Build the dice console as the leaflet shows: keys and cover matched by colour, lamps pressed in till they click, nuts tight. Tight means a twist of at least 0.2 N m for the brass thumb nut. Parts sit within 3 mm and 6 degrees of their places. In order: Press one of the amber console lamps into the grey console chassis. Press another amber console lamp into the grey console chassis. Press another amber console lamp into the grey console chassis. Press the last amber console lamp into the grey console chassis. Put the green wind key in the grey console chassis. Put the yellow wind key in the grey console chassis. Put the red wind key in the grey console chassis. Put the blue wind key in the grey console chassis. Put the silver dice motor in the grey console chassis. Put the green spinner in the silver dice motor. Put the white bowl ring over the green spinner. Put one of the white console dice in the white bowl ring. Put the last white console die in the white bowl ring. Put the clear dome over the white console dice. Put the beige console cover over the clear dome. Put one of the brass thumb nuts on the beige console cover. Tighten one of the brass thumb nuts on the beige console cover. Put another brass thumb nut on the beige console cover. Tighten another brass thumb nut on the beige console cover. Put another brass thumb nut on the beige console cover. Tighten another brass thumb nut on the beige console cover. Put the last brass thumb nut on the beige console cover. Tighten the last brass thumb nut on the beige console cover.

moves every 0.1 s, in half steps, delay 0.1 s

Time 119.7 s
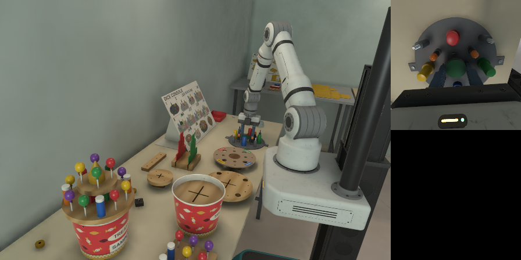C523 R578655593500600500593500462045e586518544

R500500500
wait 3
R500500500500500500510
R500500500500500500508
hold
hold
R500498500
R500486500
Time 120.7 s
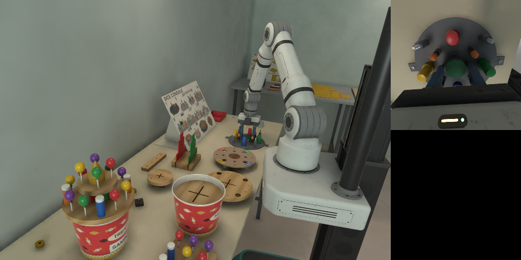C523 R578656593500600500593500462053e586518544

R498468500
R491440494500498500500
R481418485500494500518
R461404471500490500500
R445402455500484500500
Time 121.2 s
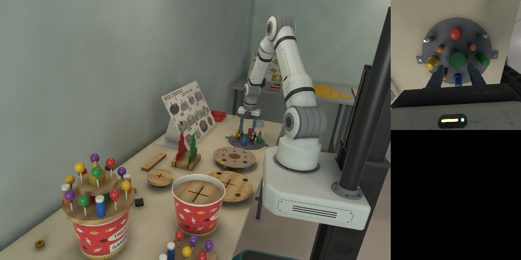C523 R576644592500600501593500464053e586511537

R429412443500480500500
R418428435498478500500
R411442431498476500500
R406452428498474502500
R404460423498474502500
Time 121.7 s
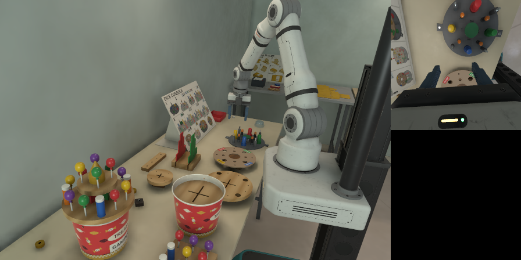C523 R557623577501600501598500481071e581497516

R403466423500474500500
R401472422500474500500
R401478420498474502500
R401482420498474502500
R401486418500472502500
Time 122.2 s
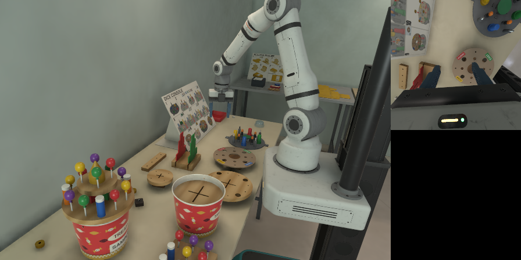C523 R532614557500600501600500505071e574493502

R402488416500472502500
R402490415498474502500
R402492415498474500500
R402496415500472500500
R404500415500472502500
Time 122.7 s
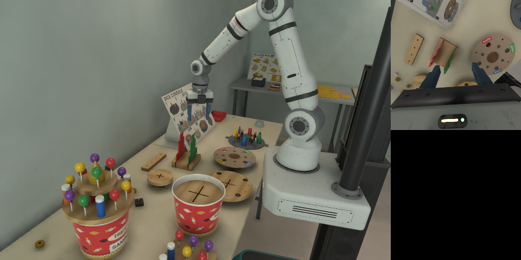C523 R506610535500600501596499529071e565493493

R404500415498472502500
R402502415498472502500
R400506414498472500500
R402510415500472500500
R402512415500472502500
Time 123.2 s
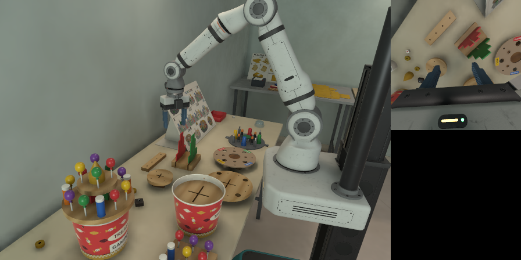C523 R481610512500600501585499552071e552497487

R402514415500474502500
R402518416498474502500
R404522417498472502500
R404524417500472502500
R403528419500474502500
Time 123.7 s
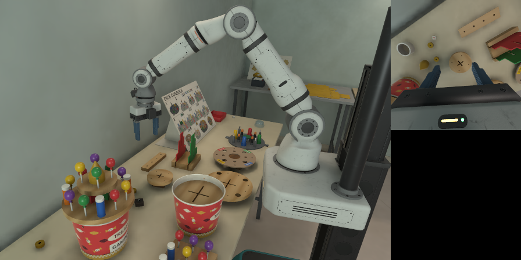C523 R456614490500600500570500572071e534508479

R405536419500474500500
R407544422500474500500
R408552424500474502500
R415566430498476502500
R424578436498478502500
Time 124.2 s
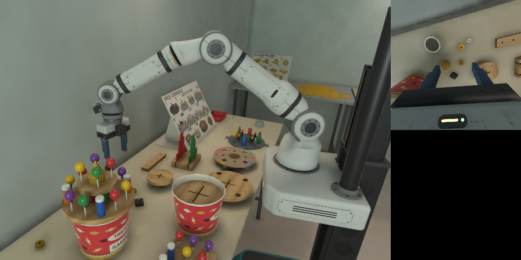C523 R431624469500600501551499586071e516528469

R440586450500484502500
R458586466500490502500
R479570485500494502500
R491548496
R498522500
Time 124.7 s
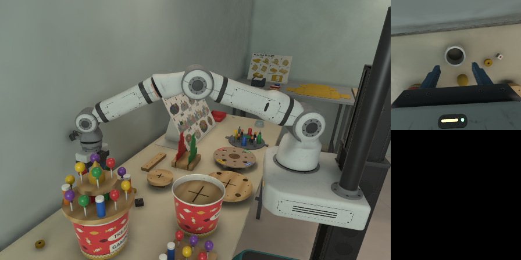C523 R417644457500600500539500592071e504552463

hold
hold
hold
R495508503
R490518506
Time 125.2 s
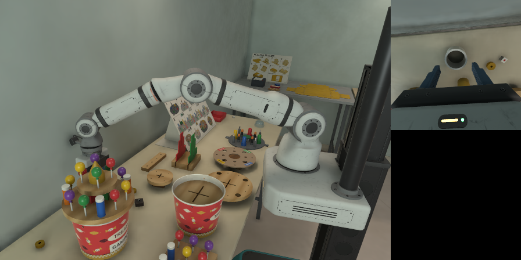C523 R417647457499600500539500592071e503554463

R490534506
R493542505
R497540503
R498526502
R500512500
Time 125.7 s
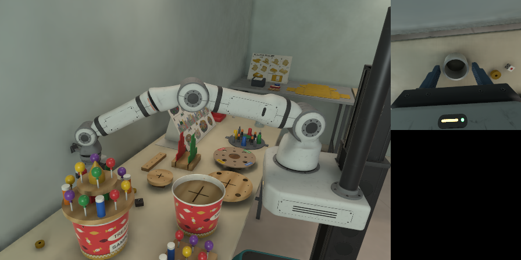C523 R415656458500600500539500592071e501562463

hold
R500500500
hold
R500500500500500500460
R500498500500500500460
R500498500500500500460
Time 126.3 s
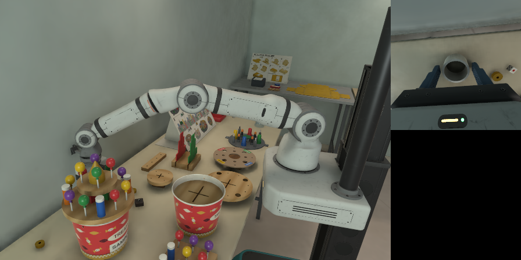C523 R415657458499600500539500592071e501563463

R502500500500500500460
R502500500500500500460
R500500500500500500490
R500500500500500500490
R500500500500500500490
hold
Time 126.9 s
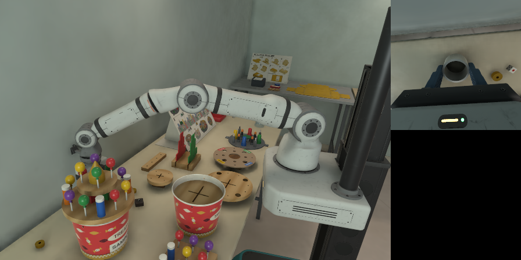C523 R415657458499600500539500592055e501563464

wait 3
R502484500
R503466503
R508438508
R519420515
R536404531
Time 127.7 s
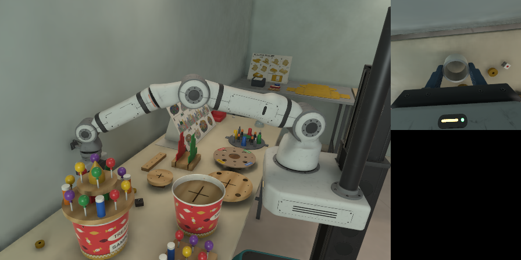C523 R416650459499600500539500592055e502558464

R555404545
R571412557
R582424565
R588438573
R591448578
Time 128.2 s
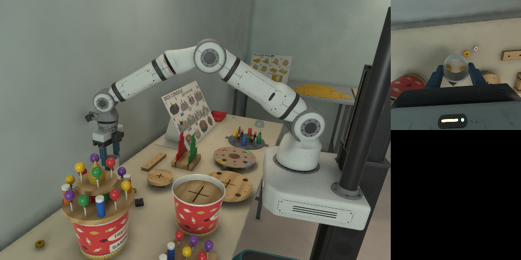C523 R430627471499600500539500592055e515529470

R595458579
R597464579
R599468582
R598474584
R598478584
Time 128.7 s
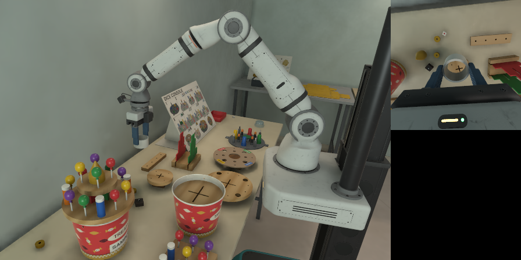C523 R455616492499600500539501592055e534509480

R598482584
R598486584
R598488585
R598490585
R598494585
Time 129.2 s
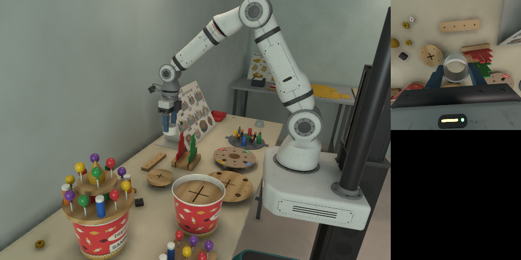C523 R481612514499600500539501592055e551498488

R598498585
R597500587
R597500587
R598504585
R598506585
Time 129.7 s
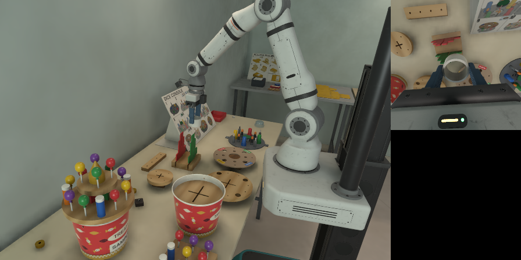C523 R507611536499600500539501592055e565493495

R598510585
R598512585
R598516584
R600518582
R600522582
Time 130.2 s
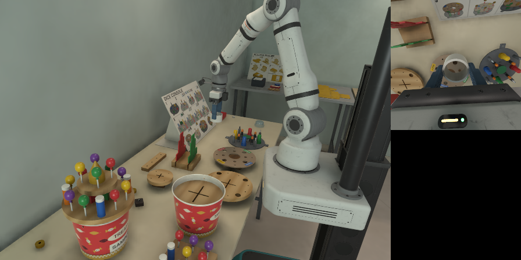C523 R533614558499600500539500592055e574493503

R600528582
R599534580
R597544577
R594552574
R587566569
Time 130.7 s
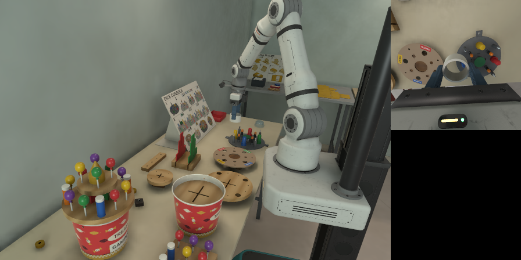C523 R559622578499600500539500592055e582497517

R578576563
R559584548
R540584533
R521568517
R509546506
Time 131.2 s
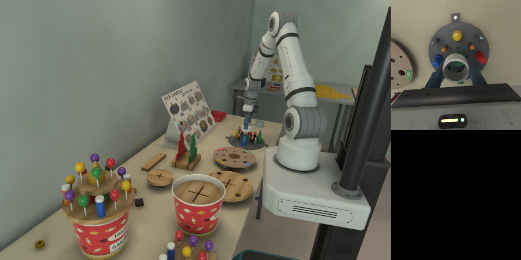C523 R577641592500600500539500592055e587509536

R502522502
hold
hold
hold
hold
R500504500
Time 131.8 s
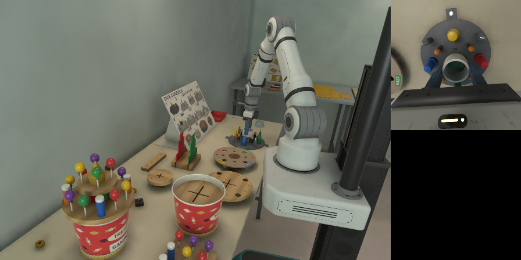C523 R578648593500600500539500592055e587513540

R500508500
R500510500
R500508500
R500510498
R500510500
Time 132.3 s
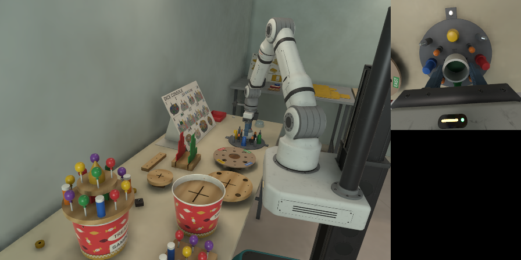C523 R578650593500600500539500592055e587514541

R500510500
R500510500
R500512500
R500512500
R500510500
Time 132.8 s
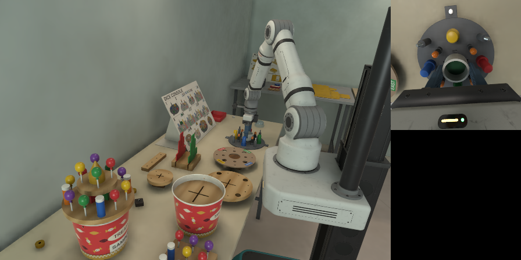C523 R578653593500600500539500592055e586516543

R500510500
R500512500
R500512500
R500510500
hold
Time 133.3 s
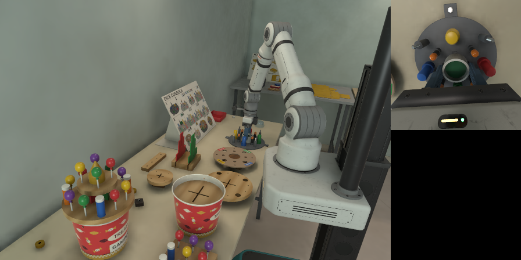C523 R578656593500600500539500592055e586518544

hold
R500500500
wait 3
R500500500500500500510
R500500500500500500509
hold
hold
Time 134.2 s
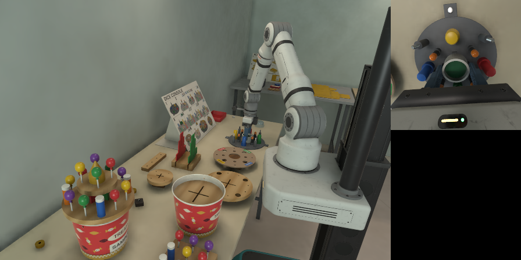C523 R578656593500600500539500592061e586518544

R500496500
R500486500
R497468497
R486438491500502500500
R472416479500504500500
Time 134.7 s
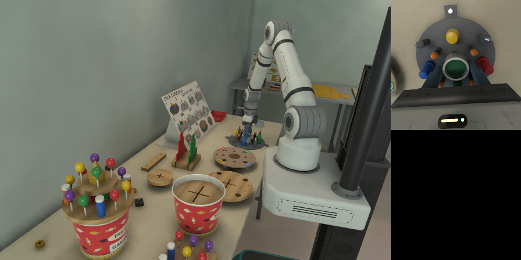C523 R578653593500600500539500592064e586516543

R447408461500506500500
R425414448500508500462
R409426439500510500500
R404436433498512500500
R401446429498512500500
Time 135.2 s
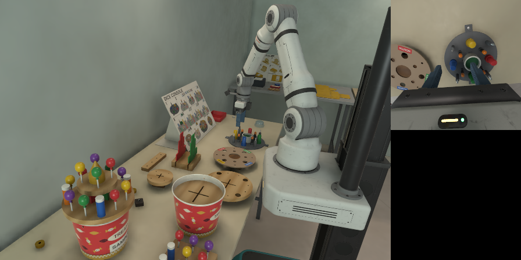C523 R563631582500600501544499590064e581502524

R397454428498510500500
R394462425500510502500
R394466425500512502500
R394472423498512502500
R395476421498512502500
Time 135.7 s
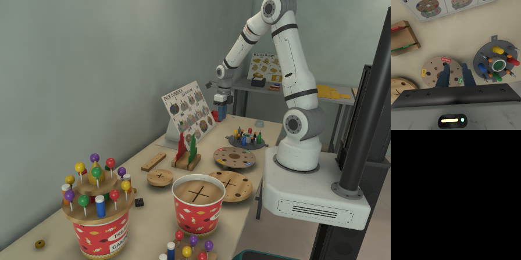C523 R536619563500600501553499585026e573495508

R393480421500512502500
R393484419500512502500
R393490419498512500500
R393494419498512500500
R392498416498512502500
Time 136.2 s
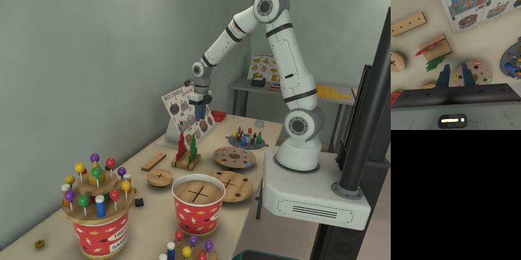C523 R508613542500600501562499578026e563495498

R392502416500512502500
R393508419500512502500
R393514419498512502500
R393520419498512502500
R393526419500512502500
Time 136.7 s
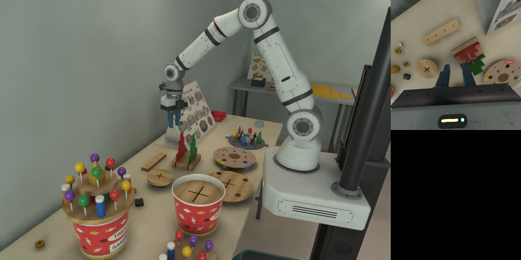C523 R480614521500600501571499571026e548500491

R395534419500512500500
R397542421500512500500
R398552426500512502500
R403564429500512502500
R412578435498510502500
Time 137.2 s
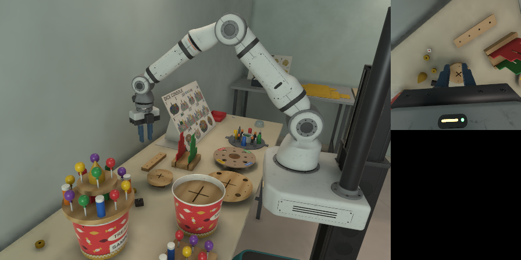C523 R453623500500600501578499563026e529514484

R424592444498508502500
R444598459500506502500
R463594473500504502500
R481574485500502502500
R493548496
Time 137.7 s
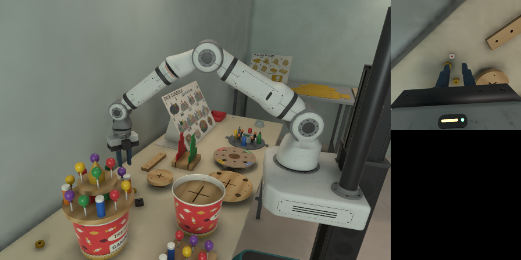C523 R435645487500600500582500557026e512535479

R500522500
hold
hold
R500502502
R495514505
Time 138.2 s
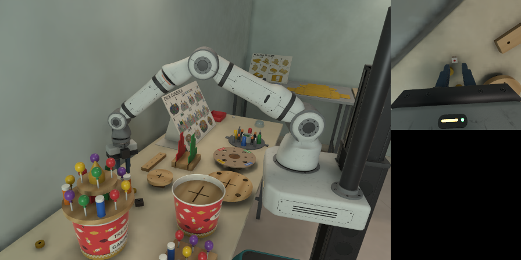C523 R434652486500600500582500557026e510539478

R490526508500498500500
R490534506
R495532503
R500520500
hold
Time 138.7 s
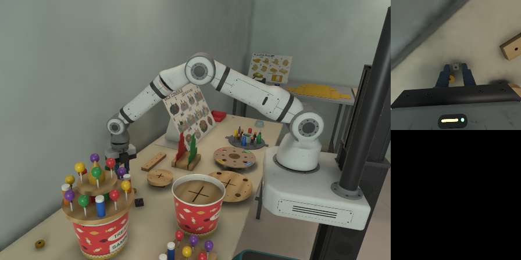C523 R433658487500600500582500558026e507544479

hold
R500498500500500500474
R500500500
hold
hold
hold
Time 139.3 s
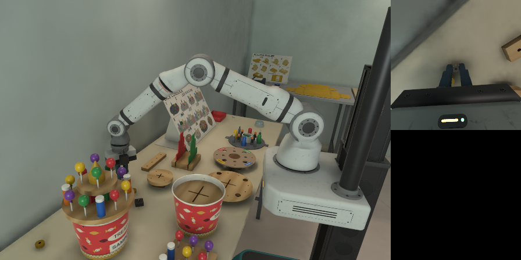C523 R433659487500600500582500558014e507545479

hold
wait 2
R500484500
R502464500
R509436506500502500500
R520416513500504500500
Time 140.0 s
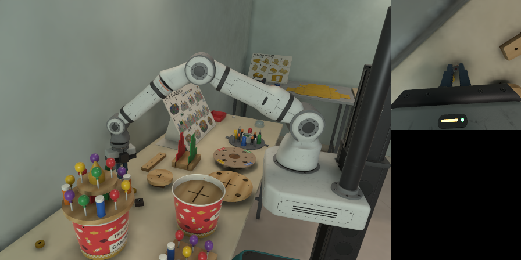C523 R433656487500600500582500558013e508543479

R535402526500508500500
R553398539500510500500
R568406552500514498500
R581418561500516498500
R589434567500518498500
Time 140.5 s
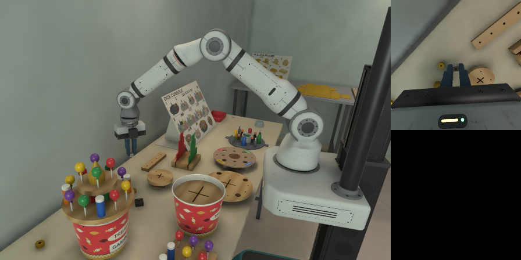C523 R443632495499600500586501551013e521522482

R595444570500518498500
R596454573500520498500
R598462573500520500500
R600470576500520500500
R601474578500520498500
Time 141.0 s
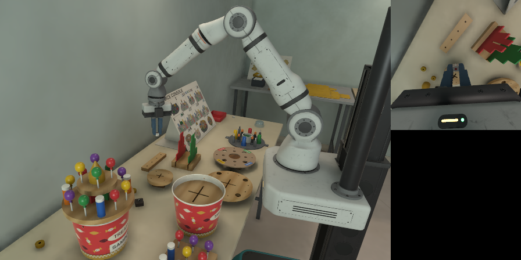C523 R468618514499600500593501536013e540505489

R601480578500520498500
R601484578500520498500
R601488578500522498500
R601490580500522498500
R601496580500520498500
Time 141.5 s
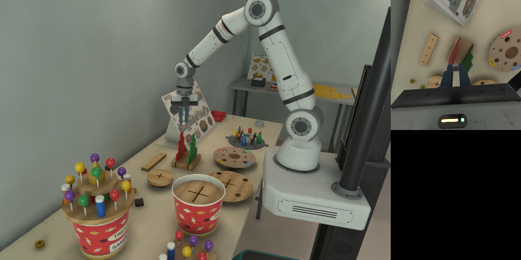C523 R495612534499600500598501518013e557497496

R603498580500520498500
R603502579500520498500
R603504579502520498500
R603508579502520498500
R601512578500520500500
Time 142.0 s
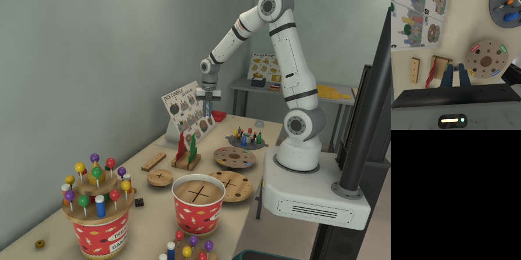C523 R522612555500600500600500499013e570494502

R602518576500520500500
R604522577500520498500
R604528575500520498500
R602534574502520498500
R599542571502520498500
